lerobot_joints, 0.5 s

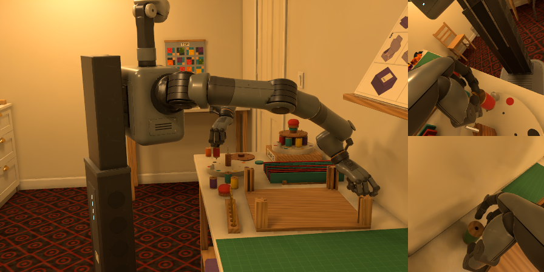R joints 76 53 -100 57 -116 66 -50, 675 -391 25, 27 0 -96, 0 -100 0, 29, tips 18 15 108, 27 78 109, 6 43 74, -13 40 67. L joints 66 72 -87 97 -49 78 64, 401 164 112, -8 -8 -99, 76 64 -11, 0, tips 16 -37 107, 24 -53 108, 6 -45 64, -14 -42 56. Torso joints 656. Base. Camera -427 -1402 560, 43 88 -22, 90 -44 -2
{"right_j1.pos": 75.9, "right_j2.pos": 52.8, "right_j3.pos": -100.2, "right_j4.pos": 57.0, "right_j5.pos": -116.0, "right_j6.pos": 66.5, "right_j7.pos": -49.8, "right_grip.pos": 30, "right_thumb_x.pos": 17.6, "right_thumb_y.pos": 15.0, "right_thumb_z.pos": 107.9, "right_index_x.pos": 26.8, "right_index_y.pos": 77.6, "right_index_z.pos": 109.1, "right_middle_x.pos": 5.6, "right_middle_y.pos": 43.3, "right_middle_z.pos": 74.4, "right_ring_x.pos": -13.1, "right_ring_y.pos": 40.1, "right_ring_z.pos": 66.6, "left_j1.pos": 66.5, "left_j2.pos": 71.9, "left_j3.pos": -87.0, "left_j4.pos": 97.4, "left_j5.pos": -48.6, "left_j6.pos": 77.8, "left_j7.pos": 64.2, "left_grip.pos": 0, "left_thumb_x.pos": 16.3, "left_thumb_y.pos": -37.0, "left_thumb_z.pos": 106.9, "left_index_x.pos": 24.5, "left_index_y.pos": -53.1, "left_index_z.pos": 108.3, "left_middle_x.pos": 5.6, "left_middle_y.pos": -44.9, "left_middle_z.pos": 63.6, "left_ring_x.pos": -13.5, "left_ring_y.pos": -42.4, "left_ring_z.pos": 56.3, "t1.pos": 656.2, "forward.pos": 0.0, "left.pos": 0.0, "turn_left.pos": 0.0}

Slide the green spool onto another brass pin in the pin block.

{"right_j1.pos": 75.9, "right_j2.pos": 52.7, "right_j3.pos": -100.3, "right_j4.pos": 57.0, "right_j5.pos": -116.0, "right_j6.pos": 66.5, "right_j7.pos": -49.7, "right_grip.pos": 30, "right_thumb_x.pos": 17.5, "right_thumb_y.pos": 15.0, "right_thumb_z.pos": 107.8, "right_index_x.pos": 26.6, "right_index_y.pos": 77.8, "right_index_z.pos": 109.1, "right_middle_x.pos": 5.6, "right_middle_y.pos": 43.4, "right_middle_z.pos": 74.6, "right_ring_x.pos": -13.1, "right_ring_y.pos": 40.0, "right_ring_z.pos": 67.0, "left_j1.pos": 65.0, "left_j2.pos": 71.0, "left_j3.pos": -87.7, "left_j4.pos": 95.1, "left_j5.pos": -49.5, "left_j6.pos": 77.5, "left_j7.pos": 62.0, "left_grip.pos": 0, "left_thumb_x.pos": 18.0, "left_thumb_y.pos": -42.7, "left_thumb_z.pos": 104.1, "left_index_x.pos": 24.5, "left_index_y.pos": -48.4, "left_index_z.pos": 105.5, "left_middle_x.pos": 5.6, "left_middle_y.pos": -45.0, "left_middle_z.pos": 64.2, "left_ring_x.pos": -13.4, "left_ring_y.pos": -42.4, "left_ring_z.pos": 56.7, "t1.pos": 656.2, "forward.pos": 0.0, "left.pos": 0.0, "turn_left.pos": 0.0}
